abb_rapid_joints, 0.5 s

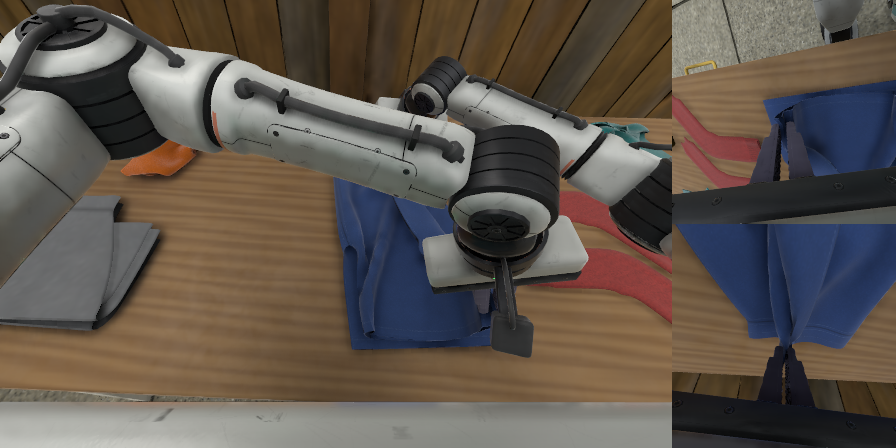R joints 70 24 -74 72 49 -63 50, 696 -119 827, 56 12 -82, -4 99 12, 5. L joints 93 -8 -94 100 83 -64 109, 285 -211 882, 3 -38 -92, 4 92 -38, 10. Torso joints 306. Base. Head 0 55. Camera 143 0 1265, 58 0 -81, 0 -100 0
T_ROB_R: MoveAbsJ [70.1,23.9,-73.7,72.0,49.4,-62.6,50.0], vmax, fine, tool0;
T_ROB_R: g_MoveTo 5.2;
T_ROB_L: MoveAbsJ [93.1,-8.2,-94.0,100.4,82.9,-64.5,108.9], vmax, fine, tool0;
T_ROB_L: g_MoveTo 9.5;
Set_torso [306.4];
Set_base [0.0,0.0,0.0];
Set_head [0.0,54.5];

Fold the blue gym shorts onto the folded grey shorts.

T_ROB_R: MoveAbsJ [67.7,24.8,-73.0,69.8,51.1,-58.4,46.5], vmax, fine, tool0;
T_ROB_R: g_MoveTo 4.1;
T_ROB_L: MoveAbsJ [86.6,-12.4,-100.6,94.7,75.2,-58.5,110.0], vmax, fine, tool0;
T_ROB_L: g_MoveTo 5.4;
Set_base [0.0,0.1,0.0];
